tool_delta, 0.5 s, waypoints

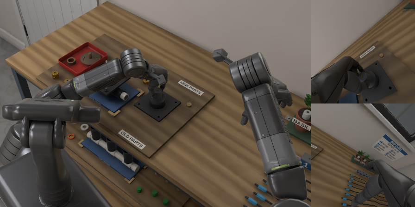R 263 731 675, 0 100 0, 77 0 64, 96, tips 15 -12 123, 21 106 124, 4 106 125, -13 107 122, -28 104 102. L 5 983 996, 0 100 0, -64 0 -76, 14, tips 15 -25 125, 15 -65 125, 6 -44 73, -10 -40 65, -21 -39 59. Base. Camera 1061, 0 72 69, 100 0 0

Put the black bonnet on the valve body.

R500500500 L492503454500500500486t502476493i503522492m500500494r500500494l501499496 B500500500
